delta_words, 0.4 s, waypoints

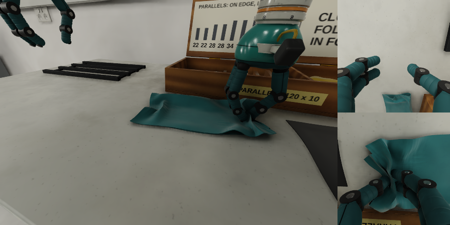R 151 136 242, -4 100 1, -98 -4 21, 1, tips 0 -15 146, 12 3 147, -12 5 147. L -249 9 335, 0 100 1, 37 -1 93, 44, tips 0 31 145, 12 -30 146, -12 -31 146. Base. Head 22 30. Camera 155, 0 50 87, 100 0 0

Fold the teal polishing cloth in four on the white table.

R up 1 tipaway 0 close 1t500510496i500493497m500495497 L right 0 close 1t500500500i500500500m500500500 B500500500
